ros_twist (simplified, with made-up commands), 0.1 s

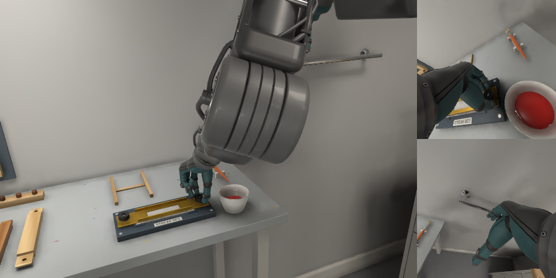R 408 -23 394, 6 12 -99, 97 -24 3, 96, tips 15 -12 123, 21 106 124, 4 106 125, -13 107 122. L 292 350 41, 0 1 -100, -95 -30 0, 33, tips 15 -22 124, 24 -70 126, 6 -70 126, -10 -41 66. Camera -428 551 477, 89 -29 -35, -33 -94 -5

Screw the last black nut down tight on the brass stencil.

right_twist: {linear: {x: 0.000, y: 0.000, z: 0.000}, angular: {x: 0.00, y: 0.00, z: 0.00}}
right_gripper: {position: 0.096}
right_thumb: {thumb_x: 0.000, thumb_y: 0.000, thumb_z: 0.000}
right_index: {index_x: 0.000, index_y: 0.000, index_z: 0.000}
right_middle: {middle_x: 0.000, middle_y: 0.000, middle_z: 0.000}
right_ring: {ring_x: 0.000, ring_y: 0.000, ring_z: 0.000}
left_twist: {linear: {x: 0.000, y: 0.000, z: 0.000}, angular: {x: 0.00, y: 0.00, z: 0.00}}
left_gripper: {position: 0.024}
left_thumb: {thumb_x: 0.001, thumb_y: -0.022, thumb_z: 0.000}
left_index: {index_x: 0.000, index_y: 0.024, index_z: 0.000}
left_middle: {middle_x: 0.000, middle_y: 0.023, middle_z: 0.000}
left_ring: {ring_x: 0.000, ring_y: 0.000, ring_z: 0.000}
